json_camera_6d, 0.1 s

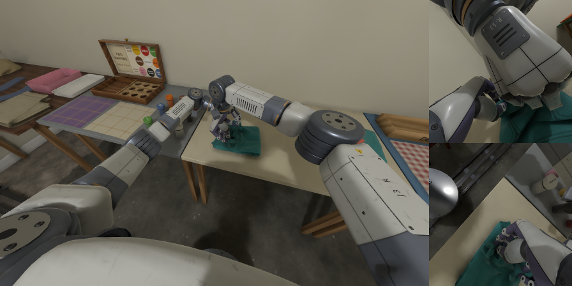R 59 -20 625, 60 63 49, -77 27 58, 0, tips 13 47 121, 23 55 125, 3 57 126, -12 51 122, -28 53 109. L 97 -92 689, 56 65 52, -80 24 55, 0, tips 18 -44 122, 24 -60 126, 5 -58 126, -12 -52 122, -27 -53 109. Base. Camera 512, 0 -67 -75
{"right": {"position": [0.059, -0.020, 0.625], "rotation": [-0.237, 0.726, -0.645, -0.767, 0.268, 0.583], "gripper": 0.000, "thumb": [0.013, 0.047, 0.121], "index": [0.023, 0.055, 0.125], "middle": [0.003, 0.057, 0.126], "ring": [-0.012, 0.051, 0.122], "little": [-0.028, 0.053, 0.109]}, "left": {"position": [0.097, -0.092, 0.689], "rotation": [-0.233, 0.722, -0.652, -0.798, 0.241, 0.552], "gripper": 0.000, "thumb": [0.018, -0.044, 0.122], "index": [0.024, -0.060, 0.126], "middle": [0.005, -0.058, 0.126], "ring": [-0.012, -0.052, 0.122], "little": [-0.027, -0.053, 0.109]}, "base": [0.000, 0.000, 0.000]}

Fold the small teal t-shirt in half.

{"right": {"position": [0.058, -0.020, 0.625], "rotation": [-0.237, 0.725, -0.647, -0.772, 0.263, 0.578], "gripper": 0.000, "thumb": [0.017, 0.056, 0.117], "index": [0.020, 0.048, 0.122], "middle": [0.004, 0.052, 0.124], "ring": [-0.012, 0.055, 0.122], "little": [-0.028, 0.057, 0.109]}, "left": {"position": [0.097, -0.093, 0.689], "rotation": [-0.233, 0.726, -0.647, -0.803, 0.231, 0.549], "gripper": 0.000, "thumb": [0.017, -0.055, 0.117], "index": [0.021, -0.049, 0.122], "middle": [0.005, -0.052, 0.123], "ring": [-0.012, -0.056, 0.122], "little": [-0.027, -0.057, 0.109]}, "base": [0.000, 0.000, 0.000]}
